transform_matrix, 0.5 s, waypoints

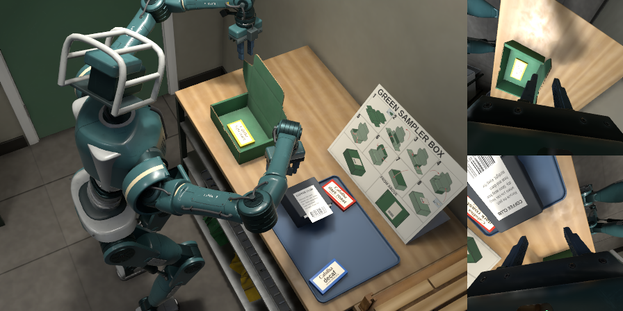R 441 -255 127, 1 1 -100, -97 23 -1, 72. L 537 165 232, -1 -14 -99, 97 22 -4, 30. Base. Camera -161 -985 1490, 30 51 -81, 88 -47 3
right matrix: -0.233 -0.972 0.014 0.441 -0.972 0.234 0.012 -0.255 -0.015 -0.011 -1.000 0.127; gripper: 0.072
left matrix: -0.225 0.974 -0.011 0.537 0.966 0.221 -0.136 0.165 -0.130 -0.041 -0.991 0.232; gripper: 0.030
base: 0.000 0.000 0.000

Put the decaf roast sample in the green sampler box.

right matrix: -0.720 -0.694 0.010 0.438 -0.694 0.720 0.006 -0.455 -0.011 -0.003 -1.000 0.125
